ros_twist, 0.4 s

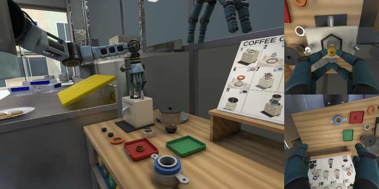R 565 -78 389, 0 0 -100, 0 100 0, 112, tips 19 -66 131, 19 66 131, -19 66 131, -19 -66 131. L 548 435 202, 8 1 -100, -11 99 0, 17, tips 18 17 130, 19 -17 131, -19 -5 126, -19 6 126. Base. Camera 256 -387 324, 35 92 -18, 93 -36 -6

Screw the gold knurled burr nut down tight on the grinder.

right_twist: {linear: {x: 0.000, y: 0.000, z: 0.000}, angular: {x: 0.00, y: 0.00, z: 0.00}}
right_gripper: {position: 0.112}
right_thumb: {thumb_x: 0.000, thumb_y: 0.000, thumb_z: 0.000}
right_index: {index_x: 0.000, index_y: 0.000, index_z: 0.000}
right_middle: {middle_x: 0.000, middle_y: 0.000, middle_z: 0.000}
right_ring: {ring_x: 0.000, ring_y: 0.000, ring_z: 0.000}
left_twist: {linear: {x: -0.018, y: -0.032, z: -0.001}, angular: {x: 0.00, y: 0.00, z: -2.09}}
left_gripper: {position: 0.002}
left_thumb: {thumb_x: 0.000, thumb_y: -0.004, thumb_z: 0.001}
left_index: {index_x: 0.000, index_y: 0.004, index_z: 0.001}
left_middle: {middle_x: 0.000, middle_y: 0.000, middle_z: 0.003}
left_ring: {ring_x: 0.000, ring_y: 0.000, ring_z: 0.000}
cmd_vel: {linear: {x: 0.000, y: 0.000}, angular: {z: 0.000}}
